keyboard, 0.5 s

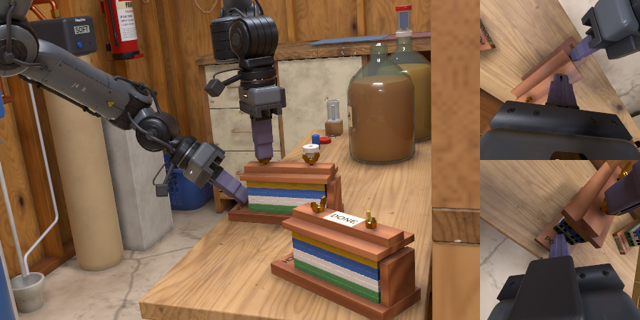R -30 353 1000, 74 66 -15, 32 -53 -78, 0. L 18 262 979, -1 100 -1, -31 0 95, 3. Base. Camera 1111, -3 27 96, 99 10 0

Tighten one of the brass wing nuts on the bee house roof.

L> e63 x3
